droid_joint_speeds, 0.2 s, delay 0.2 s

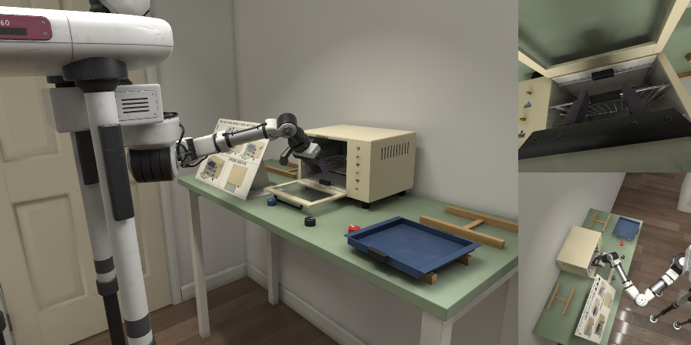R joints -62 81 79 108 -56 -74 -46, 856 81 111, 64 1 -77, -2 100 0, 58. Torso joints 657. Base. Camera -22 -829 430, 54 80 -25, 82 -57 -4

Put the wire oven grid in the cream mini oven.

[0.06, 0.05, 0.06, -0.11, 0.01, 0.09, -0.01, 0.47, 0.006, 0.000, 0.000, 0.00]
